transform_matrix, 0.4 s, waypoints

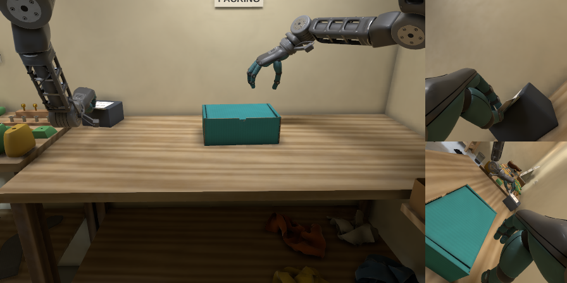R 484 -76 161, 16 10 -98, -8 99 9, 62, tips 15 8 125, 21 86 125, 4 86 125, -13 86 121. L 482 545 83, 79 17 -59, -61 13 -78, 0, tips 16 -41 123, 21 -55 125, 4 -53 125, -12 -49 121. Base. Camera -640 119 397, 93 -1 -37, -1 -100 0
right matrix: -0.984 -0.075 0.163 0.484 -0.059 0.993 0.101 -0.076 -0.170 0.090 -0.981 0.161; gripper: 0.062; thumb: 0.015 0.008 0.125; index: 0.021 0.086 0.125; middle: 0.004 0.086 0.125; ring: -0.013 0.086 0.121
left matrix: 0.054 -0.609 0.791 0.482 -0.977 0.132 0.169 0.545 -0.207 -0.782 -0.588 0.083; gripper: 0.000; thumb: 0.016 -0.041 0.123; index: 0.021 -0.055 0.125; middle: 0.004 -0.053 0.125; ring: -0.012 -0.049 0.121
base: 0.000 0.000 0.000

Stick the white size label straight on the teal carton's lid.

right matrix: -0.984 -0.075 0.164 0.483 -0.059 0.993 0.101 -0.076 -0.170 0.090 -0.981 0.161; gripper: 0.045; thumb: 0.015 0.018 0.125; index: 0.021 0.074 0.125; middle: 0.004 0.074 0.125; ring: -0.013 0.074 0.121
left matrix: 0.053 -0.612 0.789 0.480 -0.977 0.132 0.168 0.544 -0.207 -0.780 -0.591 0.090; thumb: 0.016 -0.053 0.119; index: 0.020 -0.045 0.121; middle: 0.004 -0.046 0.122; ring: -0.012 -0.047 0.120
